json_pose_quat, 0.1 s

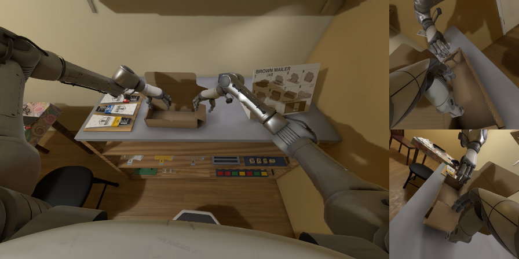R 704 8 927, 1 14 -99, 11 98 14, 60, tips 12 12 134, 25 89 135, 7 89 135, -12 89 131. L 683 257 945, 10 0 -99, -18 98 -2, 79, tips 11 -3 134, 25 -98 136, 7 -99 135, -12 -100 131. Base. Head 5 53. Camera 132 8 1490, 60 5 -80, 9 -100 0
{"right": {"position": [0.704, 0.008, 0.927], "rotation": [0.003, 0.056, 0.996, 0.069], "gripper": 0.060, "thumb": [0.012, 0.012, 0.134], "index": [0.025, 0.089, 0.135], "middle": [0.007, 0.089, 0.135], "ring": [-0.012, 0.089, 0.131]}, "left": {"position": [0.683, 0.257, 0.945], "rotation": [0.051, -0.092, 0.994, -0.007], "gripper": 0.079, "thumb": [0.011, -0.003, 0.134], "index": [0.025, -0.098, 0.136], "middle": [0.007, -0.099, 0.135], "ring": [-0.012, -0.100, 0.131]}, "base": [0.000, 0.000, 0.000], "head": [0.089, 0.921]}

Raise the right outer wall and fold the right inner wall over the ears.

{"right": {"position": [0.704, 0.009, 0.927], "rotation": [0.008, 0.056, 0.995, 0.079], "gripper": 0.063, "index": [0.025, 0.091, 0.135], "middle": [0.007, 0.091, 0.135], "ring": [-0.012, 0.091, 0.131]}, "left": {"position": [0.688, 0.233, 0.921], "rotation": [0.059, -0.047, 0.997, 0.002], "index": [0.025, -0.099, 0.136], "middle": [0.006, -0.099, 0.136], "ring": [-0.012, -0.100, 0.132]}, "head": [0.091, 0.920]}
